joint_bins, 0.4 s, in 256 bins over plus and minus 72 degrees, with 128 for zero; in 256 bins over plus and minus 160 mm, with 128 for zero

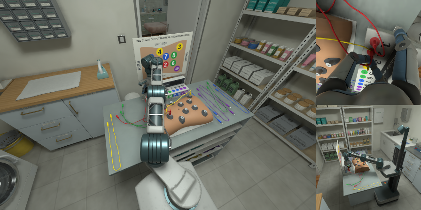R joints -23 46 66 17 -50 100 58, 687 -115 988, -5 -13 -99, 86 -51 2, 0, tips 0 -3 154, 98 0 156, 0 8 156, -97 0 156. Torso joints 596. Base. Camera 11 132 1570, 65 -27 -71, -38 -93 0

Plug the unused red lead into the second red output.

129 127 122 134 131 128 125 0 128 128 128 128 128 128 128 128 129 128 128 128 128 128 128 128
